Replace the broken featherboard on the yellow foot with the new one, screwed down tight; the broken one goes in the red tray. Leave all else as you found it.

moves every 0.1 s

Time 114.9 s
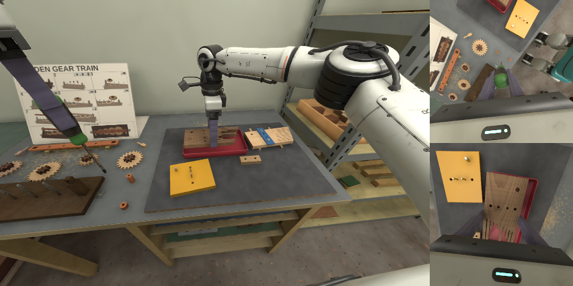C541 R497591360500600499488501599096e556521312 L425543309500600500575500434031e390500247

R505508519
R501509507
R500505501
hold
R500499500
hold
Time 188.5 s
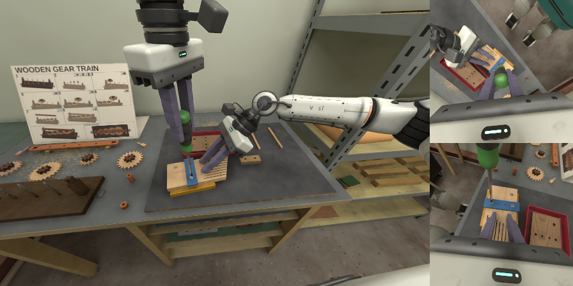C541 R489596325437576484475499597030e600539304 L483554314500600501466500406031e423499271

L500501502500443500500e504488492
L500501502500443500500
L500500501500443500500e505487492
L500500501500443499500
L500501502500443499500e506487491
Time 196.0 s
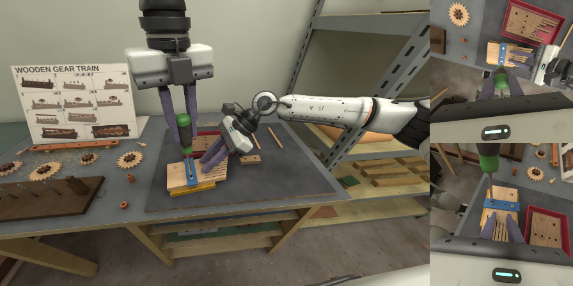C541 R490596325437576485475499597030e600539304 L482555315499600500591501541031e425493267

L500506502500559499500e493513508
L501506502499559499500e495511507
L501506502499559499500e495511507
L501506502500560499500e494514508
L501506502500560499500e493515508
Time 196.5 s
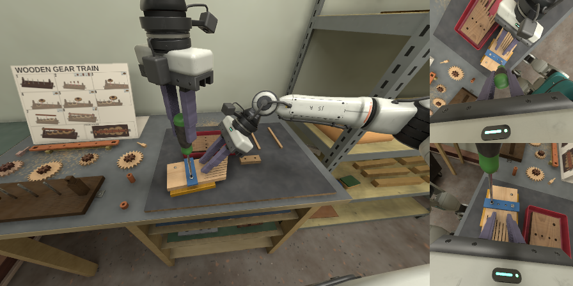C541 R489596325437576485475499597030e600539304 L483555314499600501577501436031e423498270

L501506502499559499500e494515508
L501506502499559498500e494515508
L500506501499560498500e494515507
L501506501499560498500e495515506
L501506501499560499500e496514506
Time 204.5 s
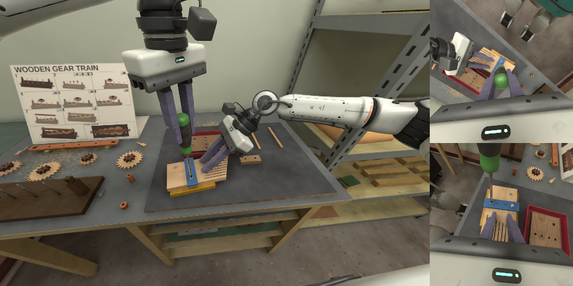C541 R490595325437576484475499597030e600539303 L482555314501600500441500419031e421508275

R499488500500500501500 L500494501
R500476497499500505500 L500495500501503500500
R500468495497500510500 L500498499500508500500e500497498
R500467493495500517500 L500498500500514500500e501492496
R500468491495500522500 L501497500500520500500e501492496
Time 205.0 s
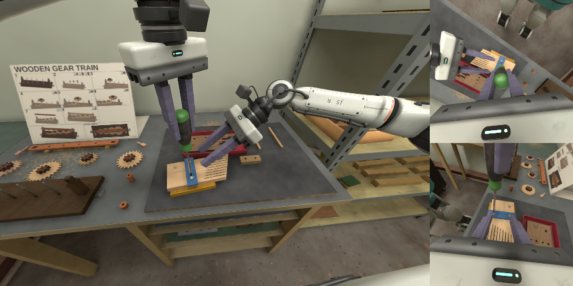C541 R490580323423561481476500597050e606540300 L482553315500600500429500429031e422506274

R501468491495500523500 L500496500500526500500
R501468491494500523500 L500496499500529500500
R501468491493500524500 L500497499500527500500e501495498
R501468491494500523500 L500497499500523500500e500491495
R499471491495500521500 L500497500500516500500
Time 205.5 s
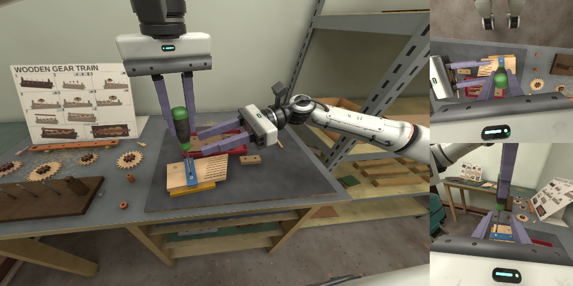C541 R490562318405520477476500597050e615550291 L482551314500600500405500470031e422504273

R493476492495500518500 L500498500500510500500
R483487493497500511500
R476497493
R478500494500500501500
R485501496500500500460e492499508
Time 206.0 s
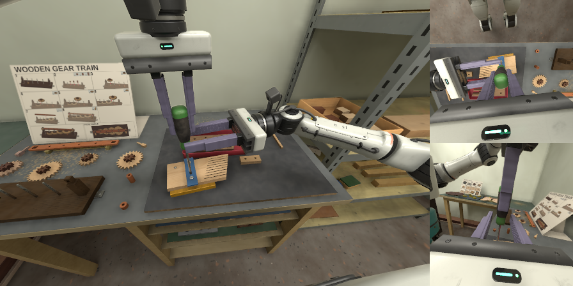C541 R481558314403506476476500597050e612557293 L482551314500600500403500476031e422504273

R493501498500500500460
R498500499500500500460
hold
R500501500500500500460
R500501500500500500490
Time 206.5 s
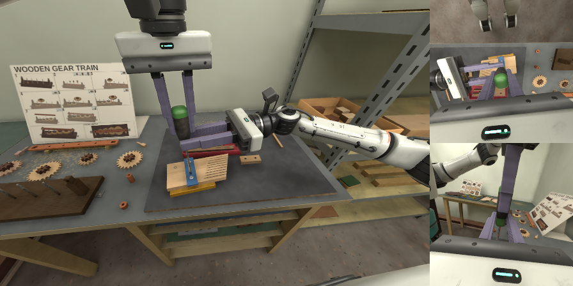C541 R479558313403506476476500597030e611556294 L482551314500600500403500476031e422504273

R500501500500500500490
R500500500500500500490
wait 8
R500502500 L500499500
hold
hold
hold
L500499499500500500525
hold
hold
hold
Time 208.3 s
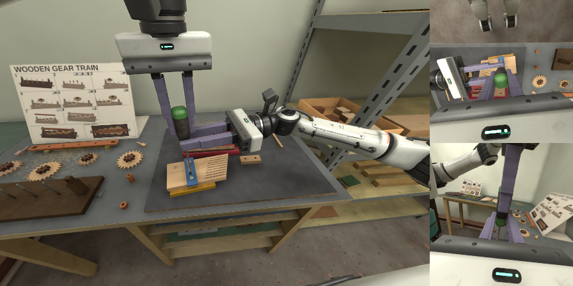C541 R479558313403506476476500597030e611556294 L482551314500600500403500476037e422504273

hold
hold
L500498500
L500494500
L501486500e504489495
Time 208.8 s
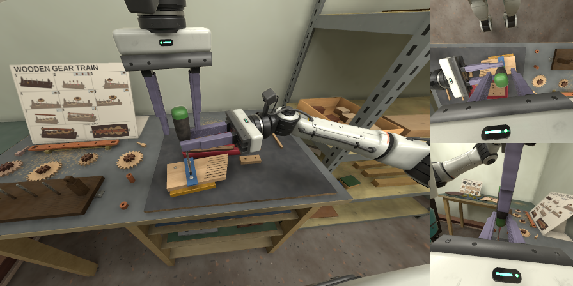C541 R479558313403506476476500597030e611556294 L482549314500600500403500476056e423504273

L500477500e508480490
L500472500e510481490
L500471500e512481490
L500475500e511483490
L500483500e507490493
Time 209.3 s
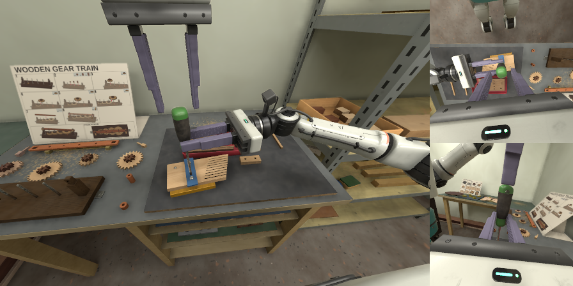C541 R479558314403506476476500597030e611556294 L482536314500600500403500476056e428494268

L500492500
L500498500
hold
hold
L495500496
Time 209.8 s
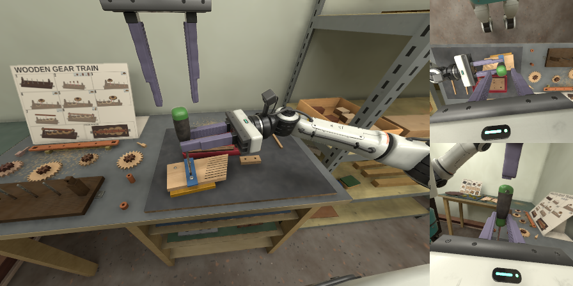C541 R479559313403506476476500597030e611556294 L482534314500600500403500476056e430493267

L489500491
R502500501498501498500 L480499484
R505501501494502496500 L472499477
R510503502490504492500 L465499471e459498478
R514504503487506488500 L462499468e459492468
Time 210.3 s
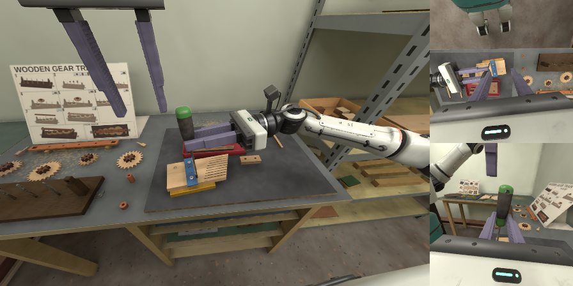C541 R483559314403513480482513597030e614553292 L467533302500600501403500476056e414492260

R517504503484507486500 L461499466e460495467
R519505503482508485500 L461499467e462503470
R519506503481508485500 L464500470e467507474
R519506503481507484500 L469500474e472508477
R520506503482508484500 L478500482e481506483
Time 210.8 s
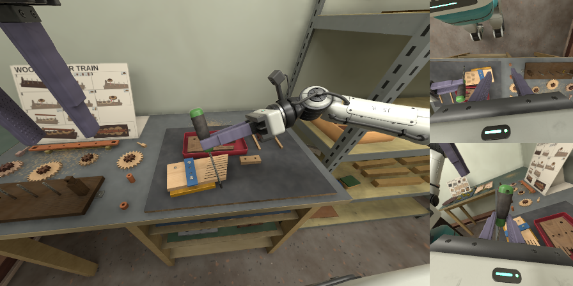C541 R493562316408536486505548588030e620541287 L448533285501600501403501476056e394493244

R520506503482508484500 L487500489
R520506502481508485500 L494500495
R520506502481509485500
R520506502482511485500
R521507502483512485500
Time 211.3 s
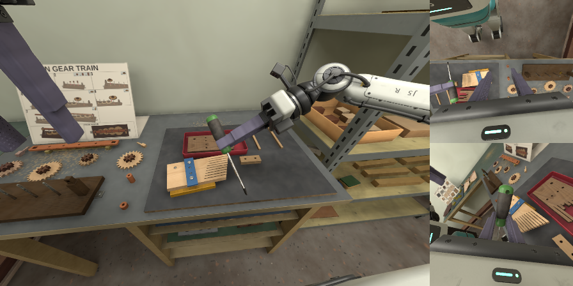C541 R505566317419557486537568563030e621534285 L446533283500600500403500476056e391494241

R521507503484513486500
R521508503484514486500
R521508503485516486500
R521509503487517487500
R521509503488518487500
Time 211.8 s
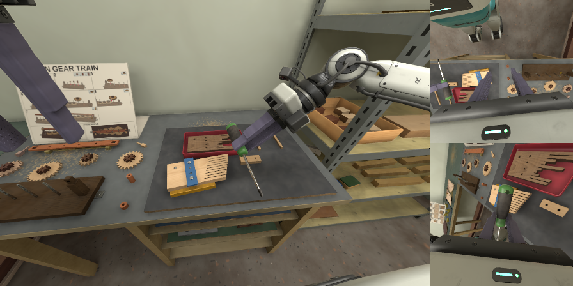C541 R517571319432573490568568527030e623530282 L446533283500600500403500476056e391494241

R521510503488518487500e502491495
R521509503488518487500
R522509502488518486500
R522509502488519486500
R521509503489519487500
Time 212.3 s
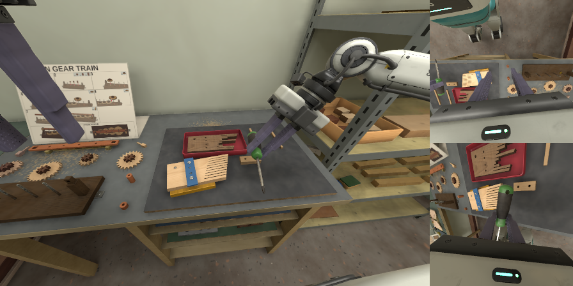C541 R529576321450586494586549485030e623526281 L446533283500600500403500476056e391494241

R522509503490520488500
R522509502491521489500
R522509502492521489500
R522509503493522489500
R522509503494523490500
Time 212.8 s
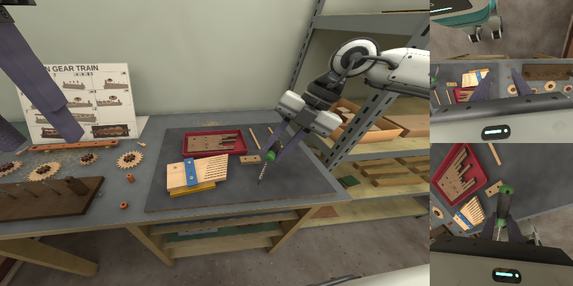C541 R541581323467594497579525444030e623525280 L446533283500600500403500476056e391494241

R523509502495523491500
R522509503496523491500e503497495
R522508503497523491500
R522508503497523491500
R522509503497524491500
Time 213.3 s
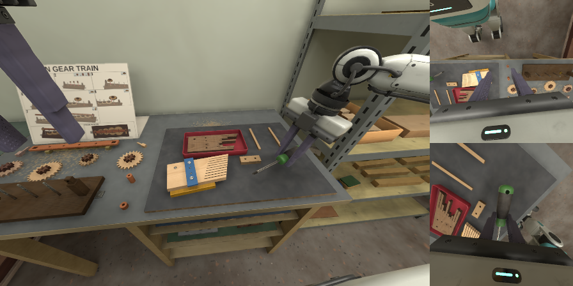C541 R554586324483599501549509413030e624525278 L446533283500600500403500476056e391494241

R522509502497524491500
R522509502497523491500
R521511502498521491500
R518515501498519492500
R511522500498512495500e498501503
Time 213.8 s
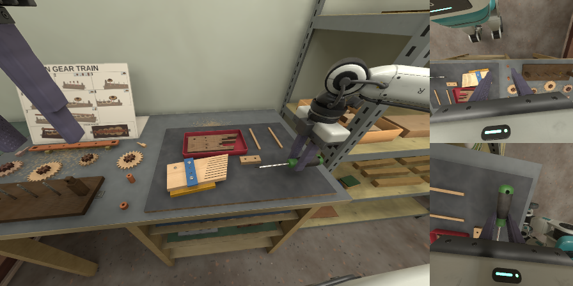C541 R565593325500600500512500401030e624525278 L446533283500600500403500476056e391494241

R504528500499505498500e500504502
R501525500e501509502
R500520500e502510501
R500514500
R500509500
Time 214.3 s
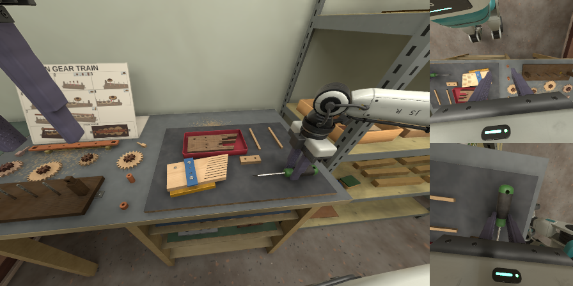C541 R565605325501600500509500400030e624529280 L446533283500600500403500476056e391494241

R500504500
L500500500
hold
hold
R500500500
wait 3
R500500500500500500515
hold
hold
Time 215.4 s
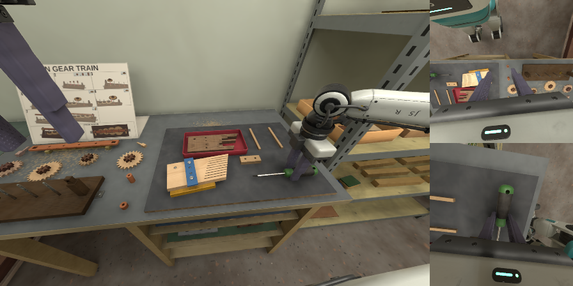C541 R565605325501600500509500400043e624529280 L446533283500600500403500476056e391494241

hold
R500498500
R500493500
R499483500
R499468500
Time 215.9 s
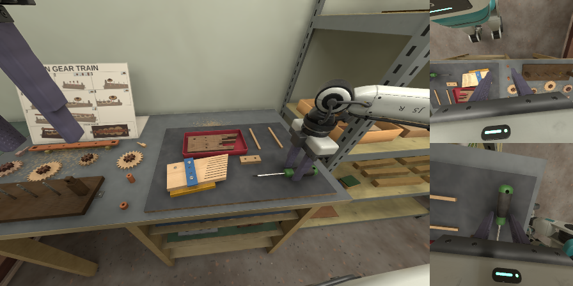C541 R565601325501600500509500400045e624528279 L446533283500600500403500476056e391494241

R500458501
R500455500
R500459500500500500525
R500471500
R500484500e497490500
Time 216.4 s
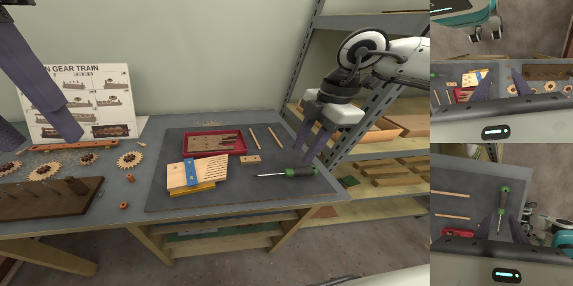C541 R565580325500600500509500400053e623523279 L446533283500600500403500476056e391494241

R500494500e499494499
hold
hold
hold
hold
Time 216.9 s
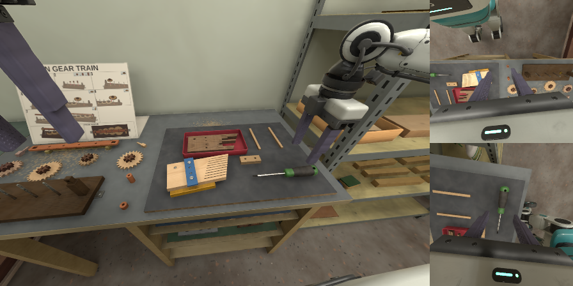C541 R565578325500600500509500400070e623521279 L446533283500600500403500476056e391494241

hold
hold
hold
hold
hold
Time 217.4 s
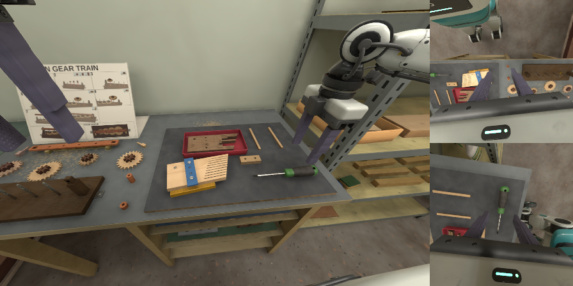C541 R565578325501600500509500400070e623522279 L446533283500600500403500476056e391494241

done
